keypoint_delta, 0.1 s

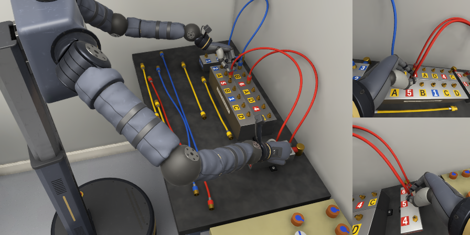R 351 919 756, 15 67 73, 98 0 -20, 0, tips 15 36 125, 16 57 126, 7 45 63, -10 43 56, -22 42 51. L 228 878 1128, 36 67 -66, -88 0 -48, 0, tips 15 -37 124, 16 -58 126, 6 -45 63, -10 -43 56, -22 -42 51. Base. Camera 1888, 0 72 69, 100 0 0

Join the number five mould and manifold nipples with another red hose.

R501501499499499502499499502t501514495i502485495m500500500r500499500l501499500 L500501500500500500500500500t501489496i502511496m500500500r500500500l500500500 B500500500
